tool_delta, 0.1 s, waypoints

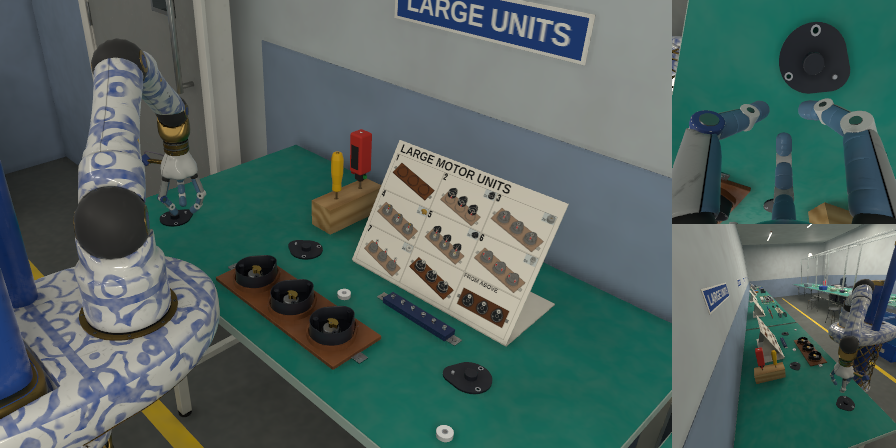R -375 808 1432, 0 100 -2, 71 1 70, 35, tips 0 -25 147, 22 13 146, -22 12 146. Base. Camera 871, 0 51 86, 100 -1 0

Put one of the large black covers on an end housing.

R555504517499501501499t500500500i500500500m500500500 B500500500
